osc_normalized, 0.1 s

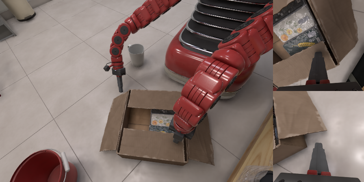R 515 -343 61, 48 32 -82, -2 -93 -37, 0. L 621 65 135, 12 1 -99, -10 100 0, 0. Camera 797 73 730, -40 -40 -82, -58 81 -12

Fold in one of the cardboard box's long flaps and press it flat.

[0.066, 0.020, -0.025, 0.007, -0.033, -0.019, 1.00, 0.001, 0.007, 0.000, 0.000, 0.000, 0.001, 1.00]
